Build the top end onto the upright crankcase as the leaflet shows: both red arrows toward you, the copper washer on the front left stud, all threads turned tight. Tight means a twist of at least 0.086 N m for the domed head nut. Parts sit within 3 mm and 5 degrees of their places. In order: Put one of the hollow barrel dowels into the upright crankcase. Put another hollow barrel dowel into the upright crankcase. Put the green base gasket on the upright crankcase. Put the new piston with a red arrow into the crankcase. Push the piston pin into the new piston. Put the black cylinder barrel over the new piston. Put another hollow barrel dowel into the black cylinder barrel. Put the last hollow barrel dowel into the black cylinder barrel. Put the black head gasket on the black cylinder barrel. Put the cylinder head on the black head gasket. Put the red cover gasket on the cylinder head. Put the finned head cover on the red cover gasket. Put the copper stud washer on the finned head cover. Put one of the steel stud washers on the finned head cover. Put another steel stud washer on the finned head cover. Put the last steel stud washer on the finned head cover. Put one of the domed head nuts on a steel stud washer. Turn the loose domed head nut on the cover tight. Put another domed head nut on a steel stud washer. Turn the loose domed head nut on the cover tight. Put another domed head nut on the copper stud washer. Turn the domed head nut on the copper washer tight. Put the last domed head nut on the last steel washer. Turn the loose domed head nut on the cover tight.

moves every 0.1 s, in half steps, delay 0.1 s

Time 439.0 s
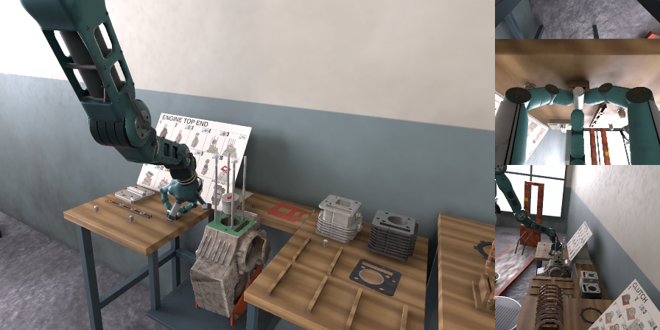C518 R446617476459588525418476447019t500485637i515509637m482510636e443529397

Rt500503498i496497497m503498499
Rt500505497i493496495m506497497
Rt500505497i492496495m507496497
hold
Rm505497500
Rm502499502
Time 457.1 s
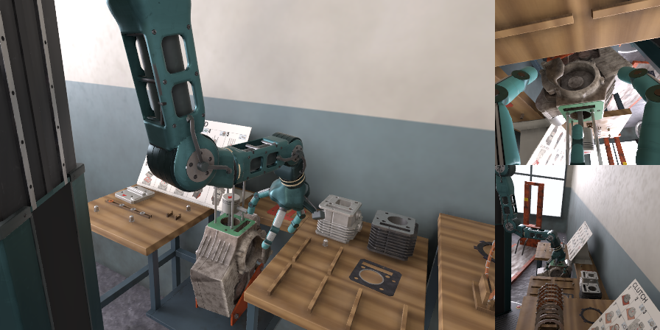C518 R519602435468593519410476463120t500432653i559534652m441534652e477537370

R480498512
R484500510
R484500510
R484500510
R484498510
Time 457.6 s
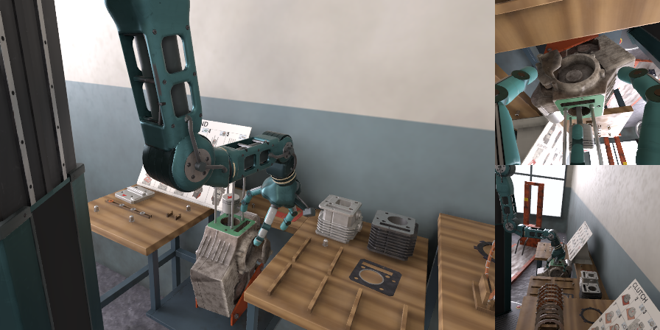C518 R514602437468593519410476463120t500432653i559534652m441534652e475537370

R488498506
R490500504
hold
hold
hold
hold
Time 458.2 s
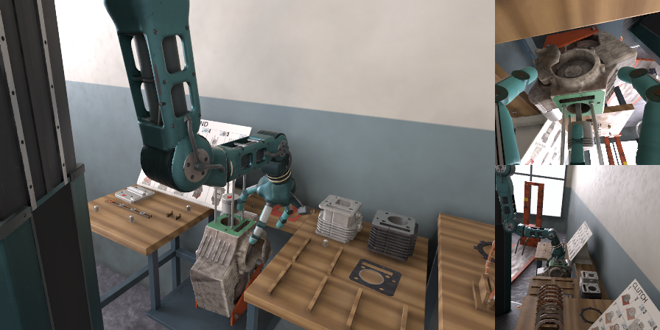C518 R512602439468593519410476463119t500432653i559534652m442534652e475537370

hold
R498500500m498501500
hold
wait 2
R506500496
R518498490m497502500
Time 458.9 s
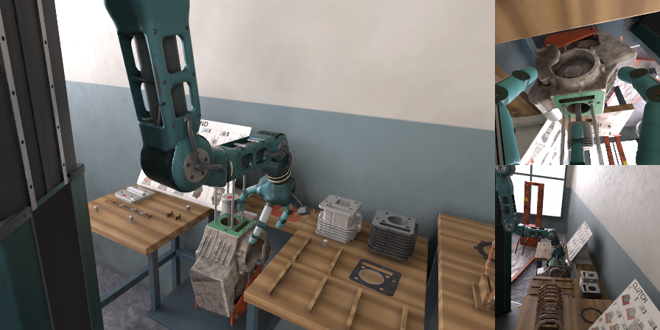C518 R512602439468593519410476463119t500432653i559534652m442533653e474537369

R536492481m499501500
R547484473
R547478473m501499500
R538478479
R520486490
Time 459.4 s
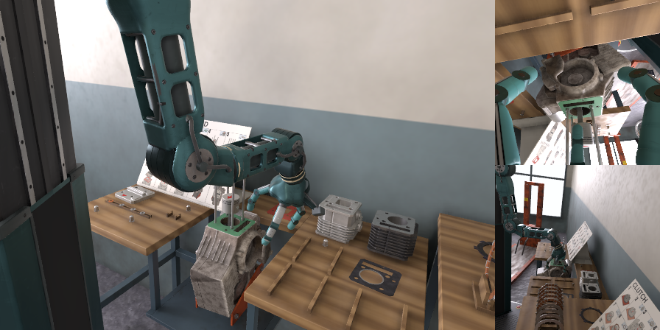C518 R521599434467593519410476463121t500432653i559534652m440535653e477537370

R506496496
hold
hold
R510492494498508500500t500494500i505503500m495503500
R522480488498516498500t500488500i510506500m490506500
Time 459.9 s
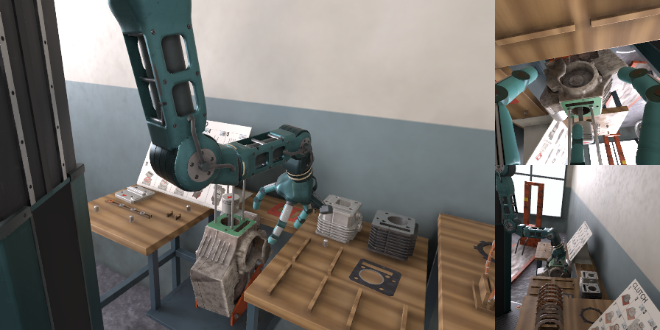C518 R523597432468593519410476463120t500432653i559534652m441534653e478537370

R537464475496530496500t500487500i513507500m487507500
R549450463494542494500t500491500
R561438449492552494500t500495500
R565430439492558494500
R559432437492556494500
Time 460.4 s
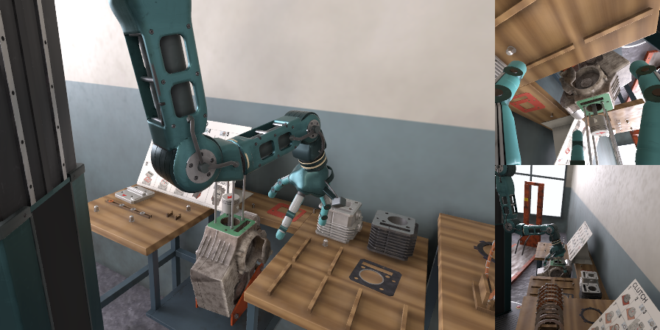C518 R534587425477595523403479492148t500416653i573542652m427542653e479537369

R549440441492550494500
R533456455494536496500
R519472472496522498500
R508486486496510500500
R504496496498504500500
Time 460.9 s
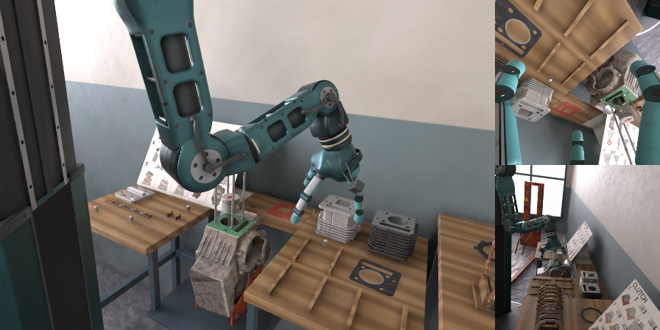C518 R545573412491596525406483531148t500415653i573542652m427542653e481536369

R500500500
hold
B500500501
B505500508
B513500522
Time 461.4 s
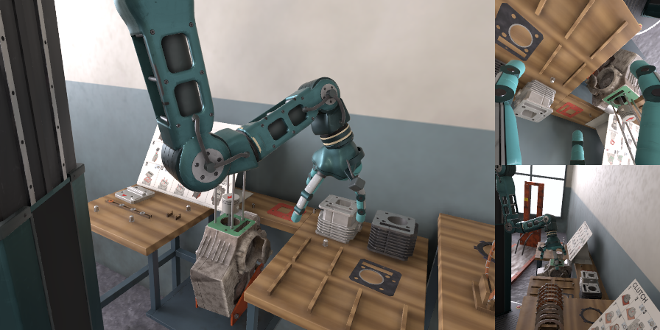C518 R546573411491597524407483532148t500415653i573542652m427542653e482536369

R502502502 B523501542
B532502562
R506504504 B540503576
R504502504 B544504583
B546505586
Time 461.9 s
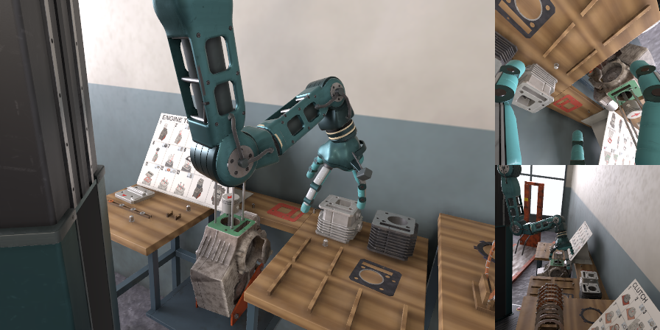C518 R551573428488597523403483518148t500415653i573542652m427542653e493536375

B545505583
B542505576
B537505566
B530504552
B521503535
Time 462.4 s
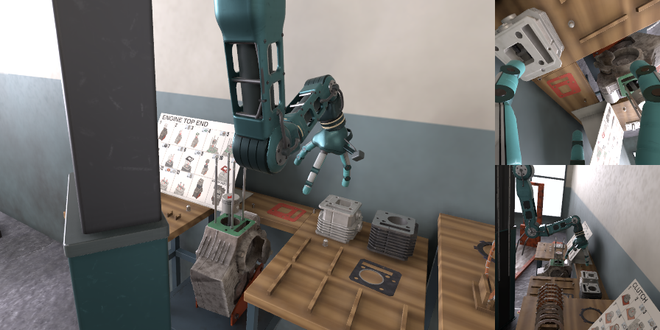C518 R551573456482597518402483492148t500415653i573542652m427542653e508536391

B511503516
R498498496
hold
hold
hold
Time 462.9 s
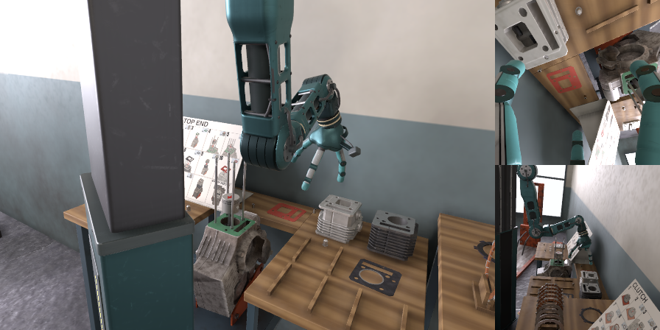C518 R550573461481597518402483488148t500415653i573542652m427542653e512536395

hold
hold
hold
hold
B500500500
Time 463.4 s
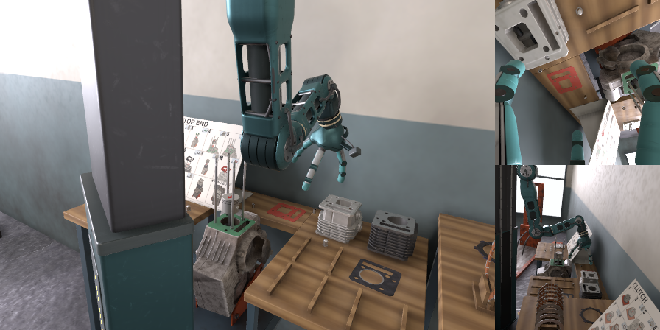C518 R551573461481597518402483488148t500415653i573542652m427542653e512536395

R500506500e500506500
R500522500e500522500
R500536500e500536500
R500540500e500542500
R500534500e500536502
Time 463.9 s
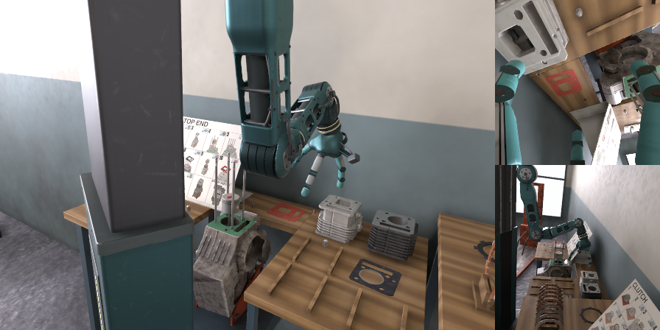C518 R551578461481597518402483488148t500415653i573542652m427542653e512540395

R500520500e500522500
hold
hold
R514502500500508500500
R530504499498516498500
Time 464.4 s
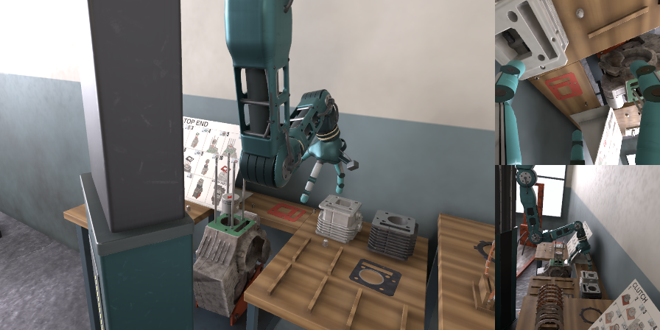C518 R551582461481597518402483488148t500415653i573542652m427542653e512545395

R556504497494530496500
R576506492492544496500
R592508486492556494500
R598510480490562494500
R597508472488564494500
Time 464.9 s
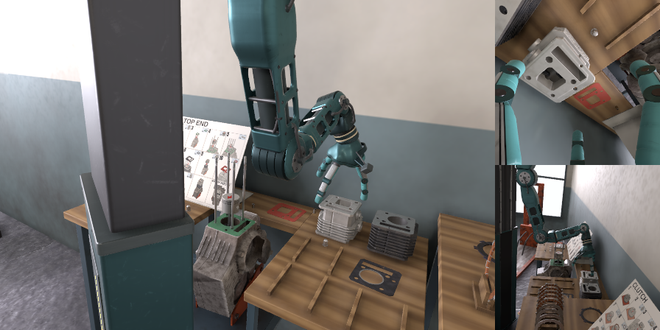C518 R569584459491598518404487525148t500415653i573542652m427542653e518543401

R593506466488564496500
R585506462488562498500
R579506460488564498500
R573506456488564500500
R565504457488562502500
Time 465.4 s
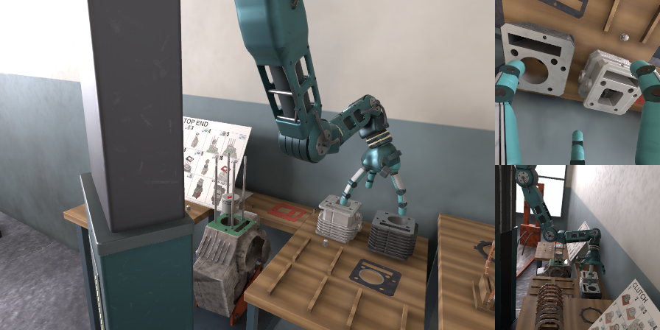C518 R592585449501600509434493575148t500415653i573542652m427542653e532536410

R555504459488558502500
R543502463490550502500
R529500473492536502500
R518500482496524502500
R508500492498512500500
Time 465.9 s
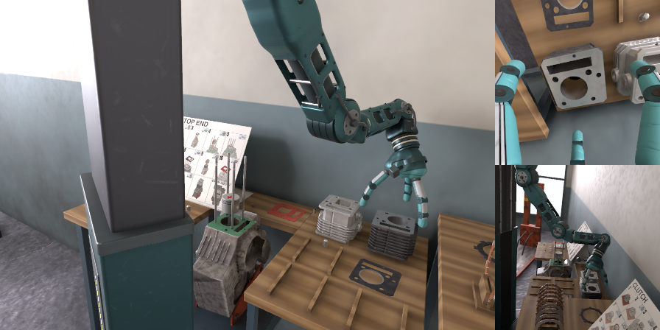C518 R604586440500600501472500596148t500415653i573542652m427542653e546526415

hold
hold
hold
hold
hold
R502502502
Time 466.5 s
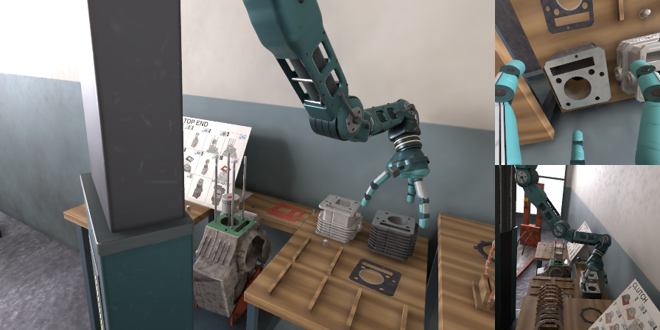C518 R605586439500600500475500597148t500415653i573542652m427542653e548525416

hold
hold
hold
R500506500
R500516498
R500530498500500502500
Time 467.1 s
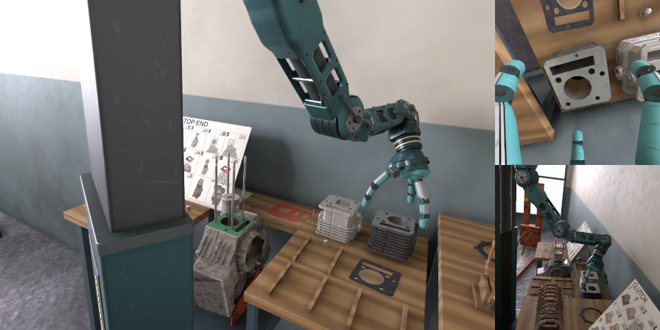C518 R605587440500600500475500597148t500415653i573542652m427542653e548524416

R502540500500498502500
R502540500
R500538500
R500532500
R500526500
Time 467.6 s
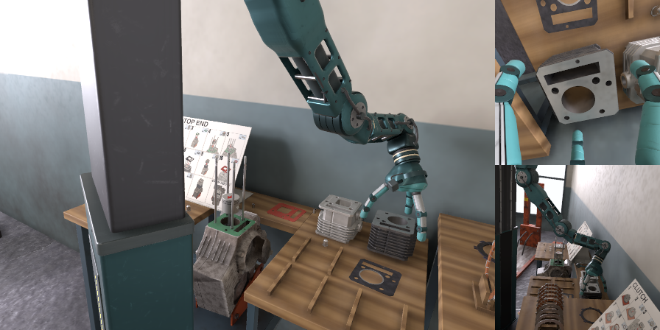C518 R605596439499600500474500597148t500415653i573542652m427542653e550522417

R500518500
R498512498
hold
hold
hold
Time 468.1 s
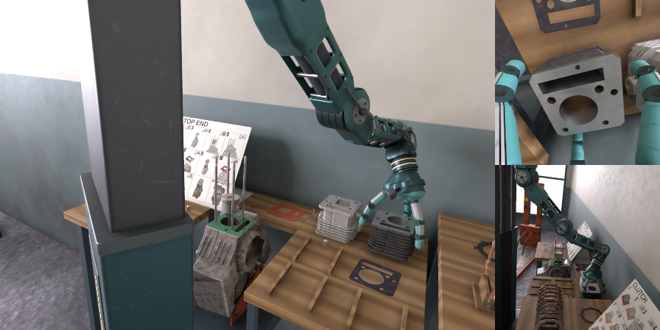C518 R605600439500600500474500597148t500415653i573542652m427542653e551521418

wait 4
Rt500505500i495497500m505497500
hold
Rt500504500i496497500
Rt500503500i496498500m503498500
Rt500503500i496497500m503498500
Ri496498500m503498500
Rt500503500i496498500m503498500
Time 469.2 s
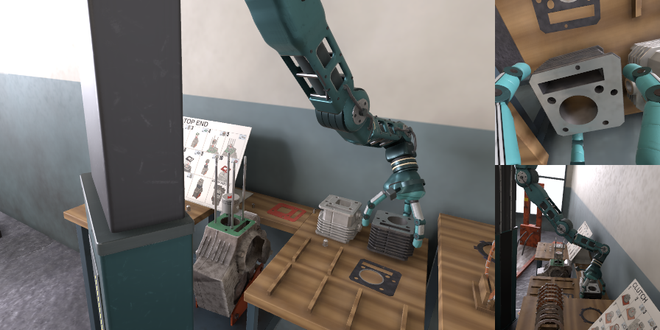C518 R605600439499600500474500597134t500423653i564537653m435538653e551521418

Rt500503500i496498500m503498500
Rt500503500i496498500m499501500
Rt500503500i496498500
Rt500503500i496498500
Rt500503500i496498500
Rt500498500i496497500m499500500
Rt500505501i492495501m508496502
Rt500522501i473485499m528484502
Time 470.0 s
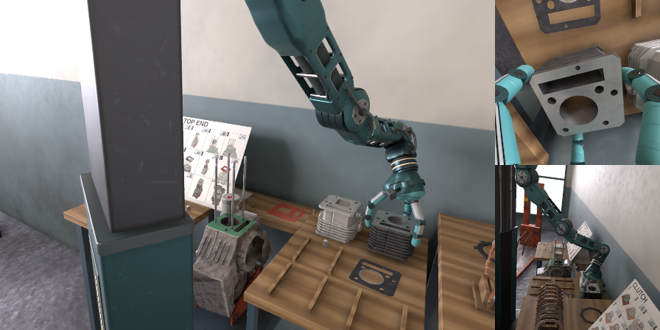C518 R605600439499600500474500597127t500427653i557533652m434538653e551521418

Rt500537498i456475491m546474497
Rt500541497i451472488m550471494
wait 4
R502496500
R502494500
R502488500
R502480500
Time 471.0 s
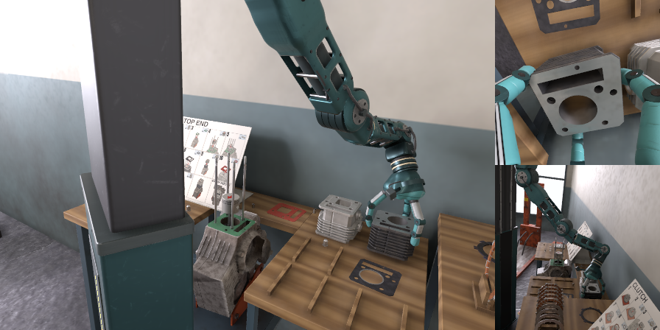C518 R605600439499600500474500597120t500430653i554531653m438536654e551521418

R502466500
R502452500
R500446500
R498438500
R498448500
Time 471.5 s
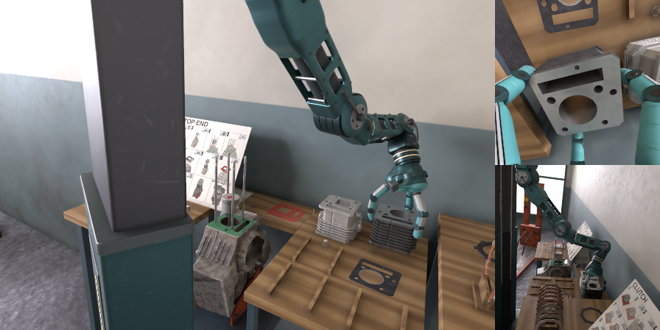C518 R605594439499600500474500597120t500430653i554531653m438536654e549523416

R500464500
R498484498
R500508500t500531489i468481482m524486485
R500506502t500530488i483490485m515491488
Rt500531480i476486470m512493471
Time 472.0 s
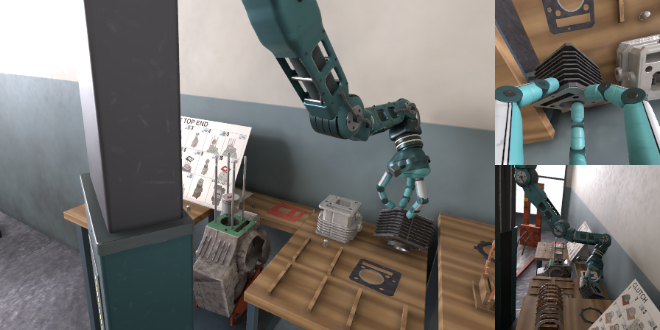C518 R605586439500600500474500597031t500463651i517510646m488507646e549524416

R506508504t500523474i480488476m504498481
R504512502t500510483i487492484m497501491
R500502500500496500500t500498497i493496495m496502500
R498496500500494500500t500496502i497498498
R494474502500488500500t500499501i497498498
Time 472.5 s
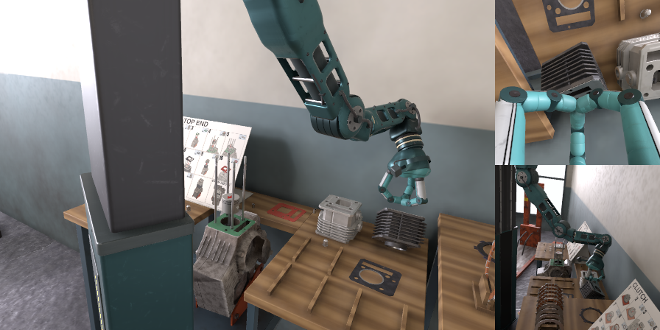C518 R605586439500600500473500596001t500489629i504502629m491505628e548524416

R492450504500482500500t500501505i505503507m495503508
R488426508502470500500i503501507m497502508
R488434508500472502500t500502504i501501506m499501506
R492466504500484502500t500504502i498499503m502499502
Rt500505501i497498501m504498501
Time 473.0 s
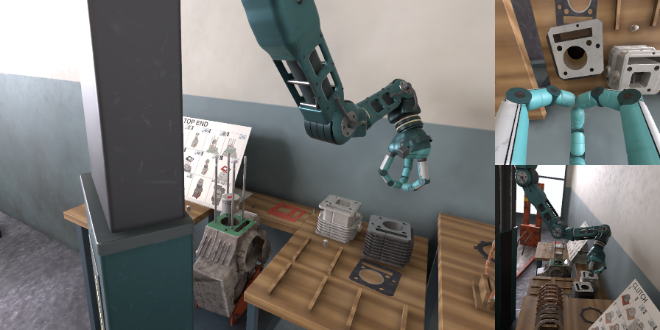C518 R603572441500600501456499590007t500488636i507504636m487508636e545527415

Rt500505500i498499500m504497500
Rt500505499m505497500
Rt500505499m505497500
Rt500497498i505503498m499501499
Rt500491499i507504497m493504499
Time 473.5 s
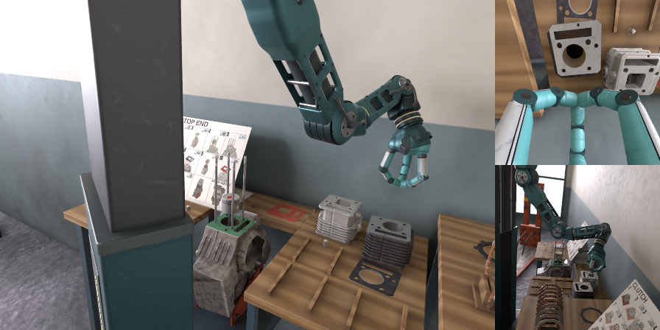C518 R603572441500600501454499589000t500492638i506504638m492505638e545527415

Rt500485499i511507499m487508501
Rt500487499i512507500m488507500
Rt500484502i515509503m485509502
Rt500485507i515509508m484509509
Rt500481515i516509514m483510515
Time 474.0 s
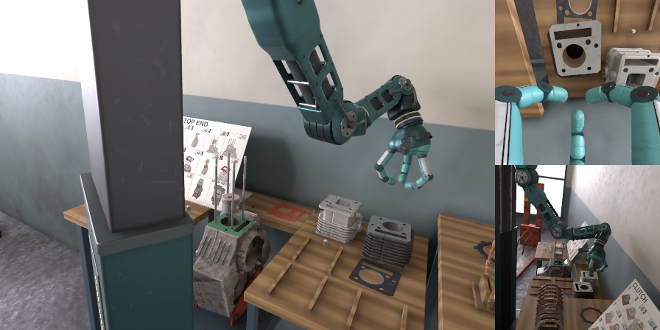C518 R603572441500600501454499589033t500474637i521512637m478513637e545527415

Rt500481513i514508511m484509512
Rt500481507i517510507m488507504
Rt500483502i517510503m485509502
Rt500483500i518510502m483510501
Rt500482500i516509501m484509501
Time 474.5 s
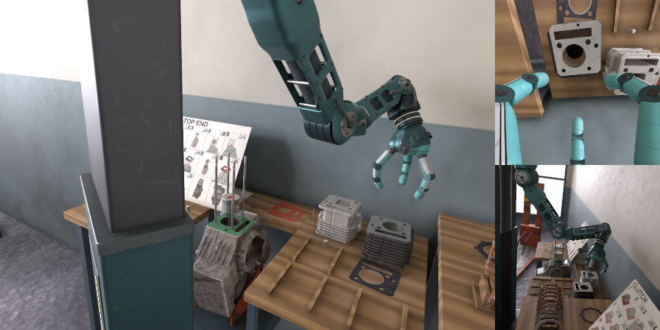C518 R603572441500600501454499589091t500444653i546527652m454527652e545527415

R496510492500504500500t500482500i513508500m486508500
R492526482500508500500t500484500i515509500m484509500
R485548466500514500500t500491500
R481564454500520500500t500495500i507504500
R481560456500518500500
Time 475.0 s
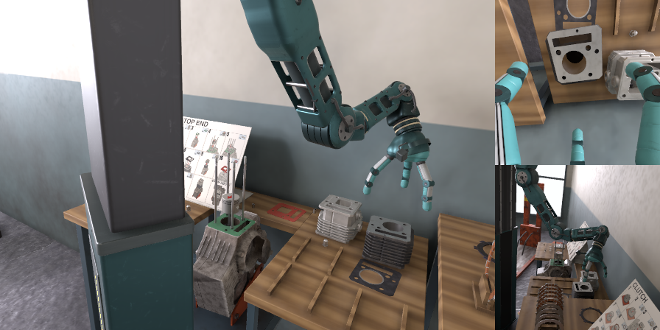C518 R601577437500600501459499591148t500418653i570541653m428542653e543529413

R485544468498514500500t500498500
R492524482
R496510494
hold
hold
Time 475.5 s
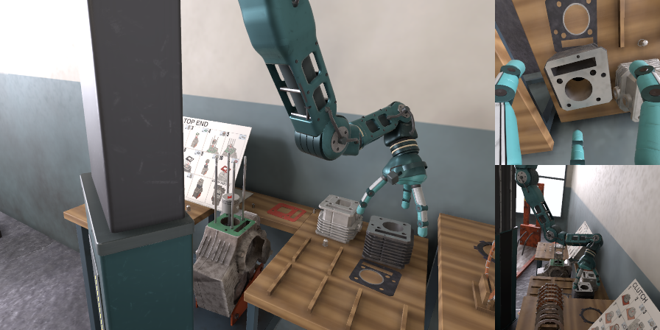C518 R598587430500600500469500595148t500415653i573542653m427542653e540533408

R500510500500502498500
R500524500
R500540500
R500546502
R500544502
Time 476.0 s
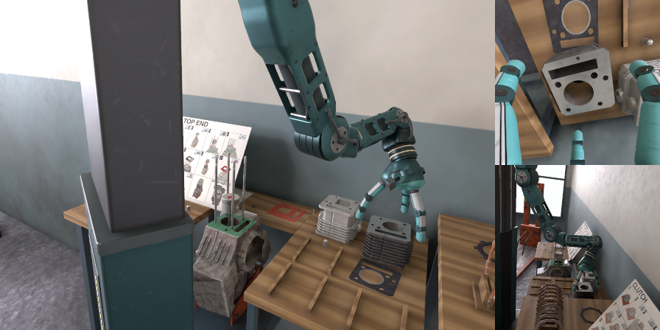C518 R598592430500600500470500595148t500415653i573542653m427542653e540533408

R500538502
R500526500
R500516498
R500508500
hold
